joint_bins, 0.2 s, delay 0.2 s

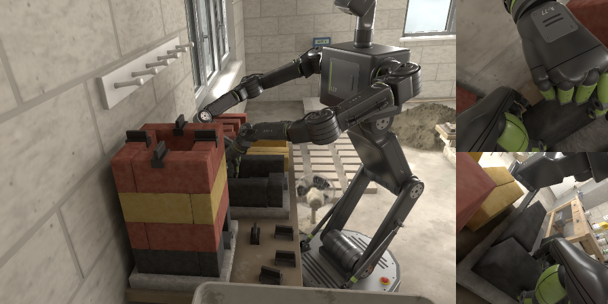R joints 68 29 -79 51 112 -92 -137, 509 -190 131, 13 23 -97, -86 51 1, 37, tips 16 12 125, 16 82 126, 6 45 62, -10 43 56, -22 42 51. L joints 73 3 -98 67 50 -46 50, 557 -109 130, -1 -2 -100, -86 52 0, 38, tips 14 -10 124, 14 -80 125, 7 -45 63, -10 -43 56, -22 -42 51. Torso joints 461. Base. Camera 960 1003 813, -32 -84 -44, -92 38 -7

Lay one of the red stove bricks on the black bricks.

128 129 128 129 128 128 128 118 128 129 128 128 126 128 128 128 131 128 128 128 128 128 128 128 128 128 128 128 127 128 119 128 127 128 128 128 128 128 127 130 128 129 131 128 128 130 128 128 128 128
